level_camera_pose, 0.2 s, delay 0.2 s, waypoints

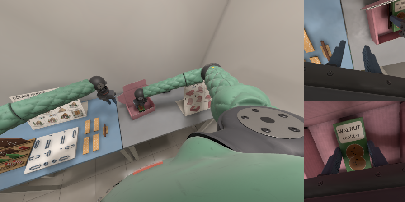R -108 772 574, -10 98 18, 88 0 47, 55. L -300 612 486, 12 99 7, 99 -12 -4, 38. Base. Head -29 50. Camera 828, 0 77 63, 100 0 0
R473693393490598518588500547055 L425653372512599507599488496038 B500500500 E500500

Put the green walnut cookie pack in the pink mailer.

R474698394490598519588500547052
